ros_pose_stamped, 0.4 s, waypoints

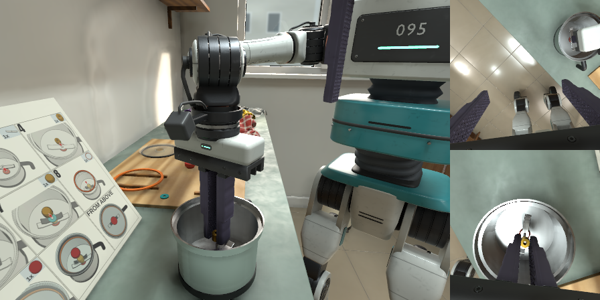R 542 -147 75, 0 0 -100, 11 -99 0, 14. L 466 45 301, 0 0 -100, 0 -100 0, 128. Base. Camera 786 82 334, -71 -62 -33, -66 75 1
right_pose: {position: {x: 0.5417, y: -0.1466, z: 0.0749}, orientation: {x: -0.999, y: -0.053, z: 0.000, w: 0.002}}
right_gripper: {position: 0.0143}
left_pose: {position: {x: 0.4655, y: 0.0448, z: 0.3013}, orientation: {x: -1.000, y: 0.000, z: 0.000, w: 0.000}}
left_gripper: {position: 0.1280}
base: {forward: 0.0000, left: 0.0000, turn_left: 0.000}

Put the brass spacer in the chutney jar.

right_pose: {position: {x: 0.5418, y: -0.1465, z: 0.0675}, orientation: {x: -0.999, y: -0.053, z: 0.001, w: -0.002}}
right_gripper: {position: 0.0104}
left_pose: {position: {x: 0.4655, y: 0.0448, z: 0.3014}, orientation: {x: -1.000, y: 0.000, z: 0.000, w: 0.000}}
base: {forward: 0.0001, left: 0.0000, turn_left: 0.000}
